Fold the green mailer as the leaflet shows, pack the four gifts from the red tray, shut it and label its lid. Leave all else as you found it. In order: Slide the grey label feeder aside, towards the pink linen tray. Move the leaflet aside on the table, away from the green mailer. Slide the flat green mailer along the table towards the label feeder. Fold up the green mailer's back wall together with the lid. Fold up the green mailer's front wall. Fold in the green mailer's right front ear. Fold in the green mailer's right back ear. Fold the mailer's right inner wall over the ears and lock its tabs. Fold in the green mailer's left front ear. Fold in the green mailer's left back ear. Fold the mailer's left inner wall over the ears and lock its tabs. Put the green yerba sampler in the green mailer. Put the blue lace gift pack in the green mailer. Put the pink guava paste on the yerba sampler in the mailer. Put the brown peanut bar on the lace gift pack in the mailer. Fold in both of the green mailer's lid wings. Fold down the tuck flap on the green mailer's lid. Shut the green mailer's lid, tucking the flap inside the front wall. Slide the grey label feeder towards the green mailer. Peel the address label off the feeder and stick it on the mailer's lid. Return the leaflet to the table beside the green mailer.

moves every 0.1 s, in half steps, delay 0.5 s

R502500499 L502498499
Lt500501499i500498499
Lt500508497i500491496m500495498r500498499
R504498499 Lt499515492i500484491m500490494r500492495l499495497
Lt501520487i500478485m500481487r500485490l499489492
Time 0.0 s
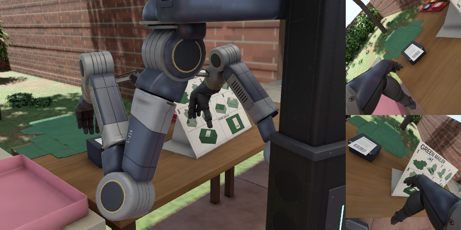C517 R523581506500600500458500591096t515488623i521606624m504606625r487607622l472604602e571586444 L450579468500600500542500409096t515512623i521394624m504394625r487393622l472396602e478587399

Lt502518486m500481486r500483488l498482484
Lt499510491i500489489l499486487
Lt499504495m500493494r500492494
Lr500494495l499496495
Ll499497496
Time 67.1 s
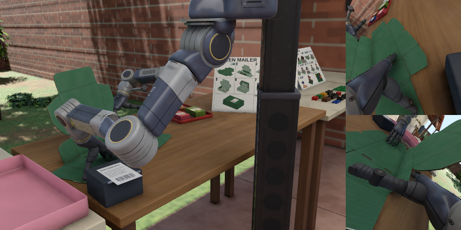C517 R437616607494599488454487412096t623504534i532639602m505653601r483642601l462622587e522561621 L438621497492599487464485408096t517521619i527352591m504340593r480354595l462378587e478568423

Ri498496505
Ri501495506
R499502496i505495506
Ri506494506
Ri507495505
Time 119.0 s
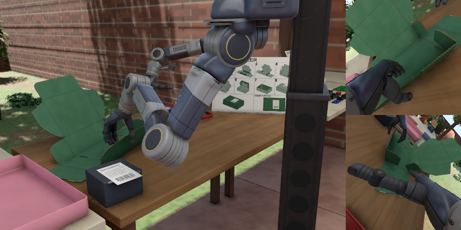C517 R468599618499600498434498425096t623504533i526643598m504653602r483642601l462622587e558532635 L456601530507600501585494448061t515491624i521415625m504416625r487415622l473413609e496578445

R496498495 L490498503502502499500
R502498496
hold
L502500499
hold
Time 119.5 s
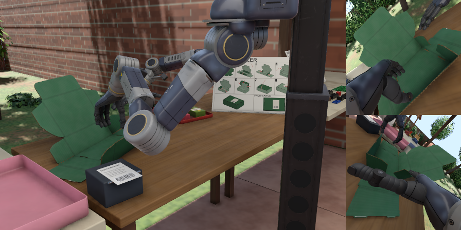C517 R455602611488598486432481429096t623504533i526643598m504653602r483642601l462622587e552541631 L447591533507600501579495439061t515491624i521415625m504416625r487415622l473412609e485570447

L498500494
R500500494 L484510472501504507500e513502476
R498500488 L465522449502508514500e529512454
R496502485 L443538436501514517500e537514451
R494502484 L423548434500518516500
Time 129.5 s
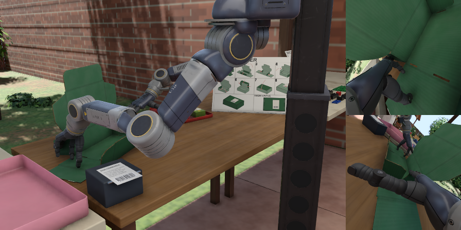C517 R465612596486598486432480430096t623504533i526643598m502657598r485642600l462622587e561547631 L415616512491599495560501420094t514493624i521417625m505350602r482355597l473412609e488569438

Rm501491509r498505495
Rm500493508r496507492
Rm500495506r497504495
Rm498496505r497504495
R495500497m497496504r500504495
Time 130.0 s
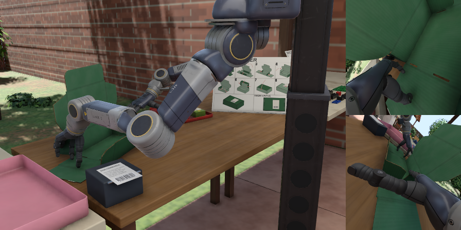C517 R465611596485598485432479430096t623504533i526643598m504652603r484639604l462622587e561547631 L415616512491599495560501420094t514493624i521417625m507350601r482355597l473412609e488569438

R492496496m496496504r502504494
R489490496m495496504r504505494
R490486498m494497503r507507492
R493480498r508506494
R495476497m494498502r509504496
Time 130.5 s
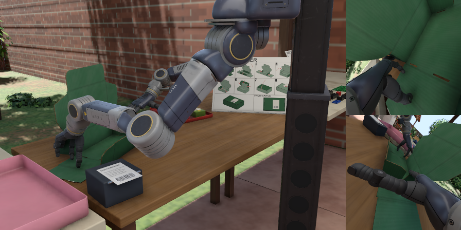C517 R465611596486598485432480430096t623504533i526643598m505653602r481640602l462622587e561547631 L415616512491599495560501420094t514493624i521417625m507350601r482355597l473412609e488569438

R496482498m498499500r503501500
Rm502502498r497498503
Rm503502497r495497504
Rm503502498
hold
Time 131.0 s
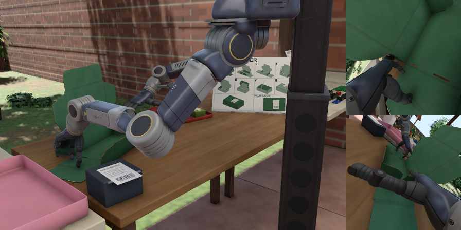C517 R463608595487598486432481429096t623504533i526643598m501651604r487645597l462622587e559545631 L415616512491599495560501420094t514493624i521417625m507350601r482355597l473412609e488569438

hold
hold
R509490514505496496500e500482506 Lt501501501i500498501m498510510r502513512
R519482531509494492500e503468510 Lt501500501m497554524r505549525
R527476545514492488500e503454513 Lm497554522r505548522
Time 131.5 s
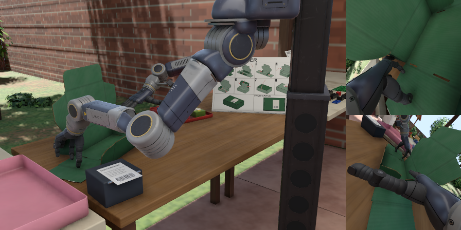C517 R463606595487598486432481429096t623504533i526643598m504653602r483642601l462622587e559544632 L415616512491599495560501420094t514493624i521417625m507350601r482355597l473412609e488569438

R531474552518492485500e500448513 L506518495
R532470559521490482500e493442511 L515490493t501501500i501498500m500515501r501516501
R530472561524488479500e485440507 L527458495500498497500m500512501r500512500
R528480558526484481500e477452501 L548438514507490499500t500506500m500505501r500506500
R525492552526482481500e468462496 L571440532512482498500m500505500r500505500
R522506547527484482500 L581442544512478495500t500496500i500503500
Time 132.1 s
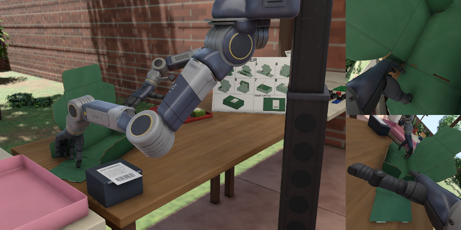C517 R468601605495600496435494424096t623504533i526643598m504653602r483642601l462622587e560534634 L415616512491599495559501420068t514493624i520417626m504403625r488403621l473412609e488569438

R515518542529484481500 L581444552508478491500t501479499i499510499m500505499
R514518538530486483500 L574444566503480485500t500496500i500499500m500503500
R514512535531488484500 L569448570500484482500t500497500i500499500m500503500
R517504530533492483500e468468487 L580464542498484486500t499507500i500494500m500500501e477492535
R519498526533496483500e467464486 L591486509501480492500e512514511
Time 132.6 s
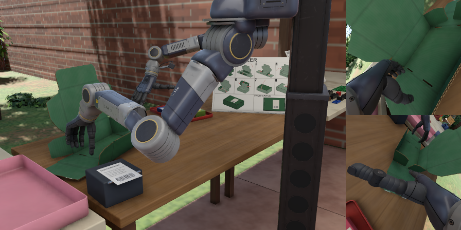C517 R475598620511598517446521418096t623504533i526643598m504653602r483642601l462622587e556523635 L427604517493600499567504426069t515498625i521416626m504412625r488413621l473412609e492571435

R518492519531496484500e469468485 L576514488502480496500i500498500m500499500
R516490516531496484500 L550538482502484499500t500501500
R512492514527498488500 L522550489500488500500
R508496509519498492500 L502550499500490500500
R505498503512498495500 L498532501500494500500
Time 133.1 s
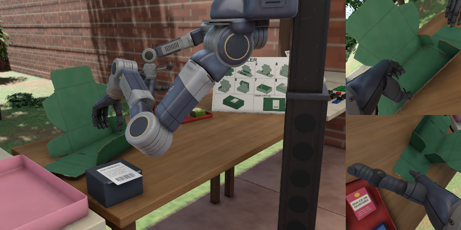C517 R480600632525584549462555425096t623504533i526643598m504653602r483642601l462622587e546514632 L452592531505600501580497441059t515490625i521416625m504415626r488414621l473412609e489573445

L500512500
R503498497502500499500 L502502499
L502500499500500500500
hold
hold
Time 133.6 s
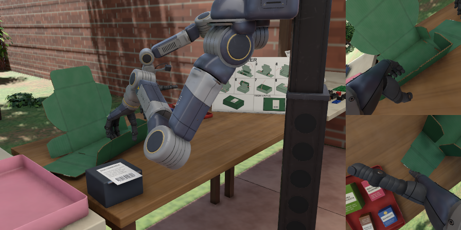C517 R483598636531569566470573438096t623504533i526643598m504653602r483642601l462622587e540509629 L458603529506600503587497450061t515491625i521415625m504415625r488414621l473412609e499580444

R502500499 L502500499
hold
R504500499
hold
hold
hold
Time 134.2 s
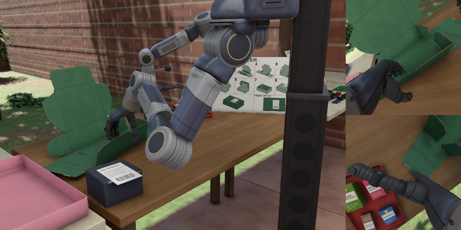C517 R483598636532568566471573439096t623504533i526643598m504653602r483642601l462622587e540509629 L458603529506600503587497450061t515491625i521415625m504415625r488414621l473412609e499580444

L499504498t500496500i500505500m500505500r500505500l500504500
L497508500499500498500
L496512501497502497500t500496500i500505500m500505500r500505500l500504500
L494512502499502496500t500496500i500505500m500505500r500505500l500504500
L494514502499502496500t500496500i500505500m500505500r500505500
L493516501497502497500t500496500i500505500m500505500r500505500l500504500
L493514504497502497500t500496500i500505500m500505500r500505500l500503500
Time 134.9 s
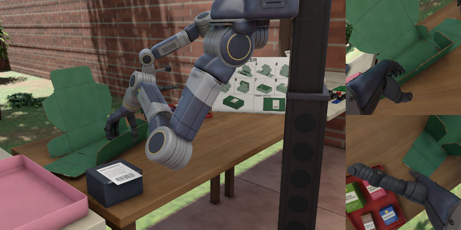C517 R484598636532568566470573439096t623504533i526643598m504653602r483642601l462622587e540509629 L457603529506600503587497450060t515491625i521416625m504416625r488415621l473413610e499580444

L493514504497502497500t500496500i500505500m500505500r500505500l500503500
L494514502497502497500t500495500i500505500m500505500r500505500l500503500e487490503
L496514501499502496500t500495500i500505500m500505500r500504500l500503500
L496512501499502496500t500495500i500505500m500505500r500504500l500504500
L496510501497502497500t500495500i500505500m500505500r500504500
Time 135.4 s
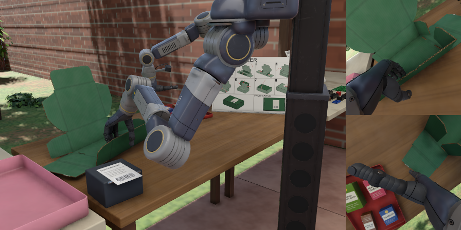C517 R484598636532568566470573439096t623504533i526643598m504653602r483642601l462622587e540509629 L456608530510600500585492449044t515484625i521425625m504425625r488424621l473421610e497579445

L496508501499502498500t500495500i500505500m500505500r500504500l500504500
L496508501499502498500t500495500i500505500m500505500r500504500l500504500
L497510500497500497500t500494500i500505500m500505500r500504500l500504500
L500510500499500496500t500494500i500505500m500505500r500504500l500504500
L500510500499500496500t500495500i500506500m500505500r500504500l500505500
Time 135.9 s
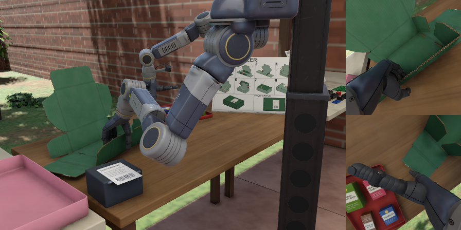C517 R484598636532568566470573439096t623504533i526643598m504653602r483642601l462622587e540509629 L454612531514599498584487447030t515477625i521433625m504433625r488431621l473426609e495578446

L500512500496500495500t500499500i500504500m500505500r500504500l500505500
L500512500496500495500i500500499m500505500r500504500l500505500
L500512500496500495500m500506500r500504500l500505500
L502516499496500495500t500493498i500504499m500501499r500507500l500508500
L502518496498500494500t502479493i500510498m500502499r500507500l500510500
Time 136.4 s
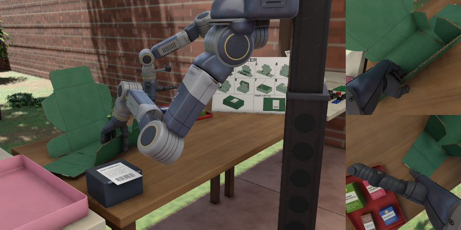C517 R484598636532568566470573439096t623504533i526643598m504653602r483642601l462622587e540509629 L453614531516599496583484447016t515470625i521440626m504439625r488437621l473431610e494577447

L505518496498500494500t504468486i499515495m500504497
Lt504471486i499515493m500506496
Li499515494m500507497r500502500l500502500
L508516494t503473487i499514494
hold
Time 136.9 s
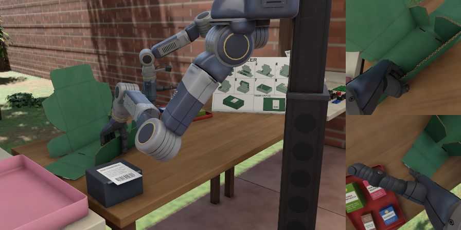C517 R484598636532568566470573439096t623504533i526643598m504653602r483642601l462622587e540509629 L452616532519598494583480447005t515466624i521445624m504447624r488445622l473441610e492576449

Lt503472486i498514494m501505498
R503498497
R512506498500506500500 Lr501504498
R517516499500512500500
R513520497
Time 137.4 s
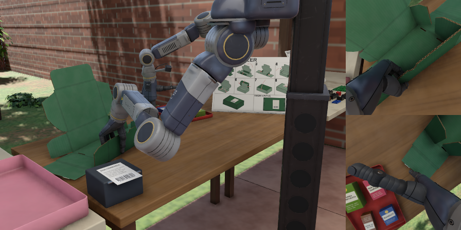C517 R484598636532568566470573439096t623504533i526643598m504653602r483642601l462622587e540510629 L451616532520598494582480447000t516461623i521448624m504449623r488449622l473447610e491576449

R504518492
R497512487498500501500
R497512487494500502500m500502499
R502518496487502506500m500504496e511512507
R507526505478502511500m500508491
